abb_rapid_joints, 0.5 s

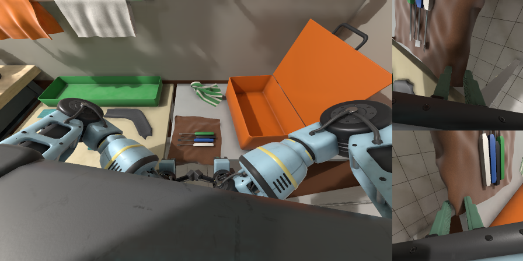R joints 106 12 -129 129 18 -91 36, 369 -43 783, 67 11 -74, 72 14 68, 25. L joints 94 25 -124 137 14 -107 42, 333 133 779, 64 11 -76, -75 -14 -65, 22. Torso joints 415. Base. Head 9 57. Camera 178 11 1308, 53 9 -84, 16 -99 0
T_ROB_R: MoveAbsJ [106.1,11.5,-129.2,129.4,18.0,-90.7,36.1], vmax, fine, tool0;
T_ROB_R: g_MoveTo 24.5;
T_ROB_L: MoveAbsJ [93.9,25.0,-123.6,137.2,14.5,-106.9,41.6], vmax, fine, tool0;
T_ROB_L: g_MoveTo 22.4;
Set_torso [415.3];
Set_base [0.0,0.0,0.0];
Set_head [9.3,57.2];

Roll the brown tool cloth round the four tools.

T_ROB_R: MoveAbsJ [107.1,12.2,-128.0,130.1,19.9,-90.0,35.0], vmax, fine, tool0;
T_ROB_R: g_MoveTo 6.7;
T_ROB_L: MoveAbsJ [94.8,25.6,-122.3,138.6,15.8,-107.5,40.9], vmax, fine, tool0;
T_ROB_L: g_MoveTo 7.3;
Set_base [-0.1,0.0,0.0];
Set_head [9.2,57.2];
